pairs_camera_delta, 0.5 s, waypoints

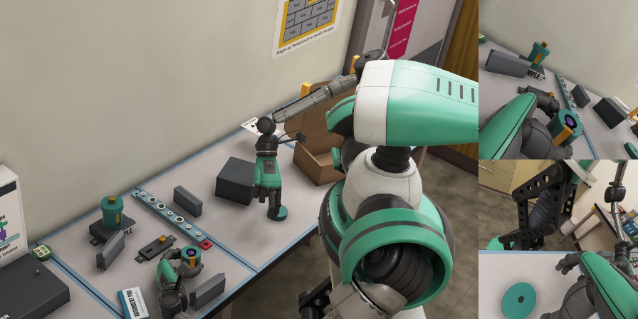R 86 125 1810, -10 81 58, 14 59 -80, 76, tips 15 1 124, 23 92 126, 6 92 125, -10 40 66, -21 39 60. L -128 260 1640, 53 -16 83, 80 41 -43, 46, tips 15 -15 124, 24 -76 125, 6 -77 125, -10 -43 56, -22 -42 51. Base. Camera 1220, 9 -81 -58

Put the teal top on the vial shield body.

R: position x=+31 y=-13 z=+33 rotation rx=+1.1 ry=-6.0 rz=-5.1 grip=+1 thumb thumb_x=+0 thumb_y=+0 thumb_z=+0 index index_x=+0 index_y=+0 index_z=+0 middle middle_x=+0 middle_y=+0 middle_z=+0 ring ring_x=+0 ring_y=+0 ring_z=+0 little little_x=+0 little_y=-1 little_z=+0 | L: position x=+0 y=+0 z=+0 rotation rx=+0.1 ry=+0.0 rz=-0.1 grip=-15 thumb thumb_x=+1 thumb_y=-12 thumb_z=-2 index index_x=+0 index_y=+6 index_z=-1 middle middle_x=+0 middle_y=+5 middle_z=-1 ring ring_x=+0 ring_y=+1 ring_z=+0 little little_x=+1 little_y=+1 little_z=+0 | base forward=+0 left=+0 turn_left=+0.0
